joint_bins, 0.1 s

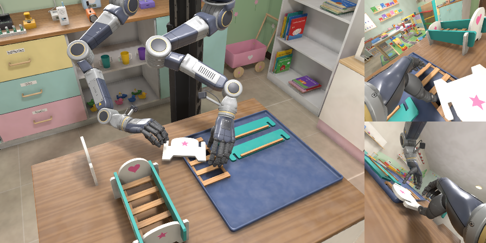R joints 14 60 -110 52 23 46 38, 509 145 840, 15 78 -60, 2 61 79, 34, tips 15 22 124, 21 71 125, 4 71 125, -12 72 121, -27 74 110. L joints -26 76 117 105 -14 -72 -79, 503 334 840, 28 -23 -93, -91 -38 -18, 92, tips 15 7 124, 21 -100 125, 4 -101 125, -13 -101 122, -28 -99 105. Torso joints 555. Base. Camera 1225 517 1609, -71 -29 -64, -37 93 -1

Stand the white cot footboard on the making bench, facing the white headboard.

127 127 128 126 128 129 128 91 128 128 128 128 128 128 128 128 128 128 128 128 128 128 128 128 127 128 127 129 128 128 244 128 128 128 128 128 128 128 128 128 128 128 128 128 128 128 128 128 128 128
